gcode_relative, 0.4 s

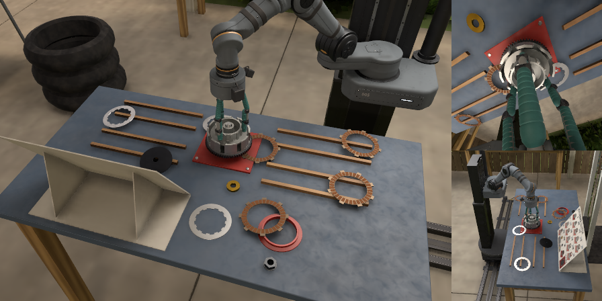R 428 -429 91, 3 1 -100, 22 -98 0, 79. Base. Camera 1300 -180 893, -68 -20 -70, -27 96 -2

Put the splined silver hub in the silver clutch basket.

G91 G1 X0.0 Y0.3 Z-17.3 A0.0 B0.0 C0.0 S66.0
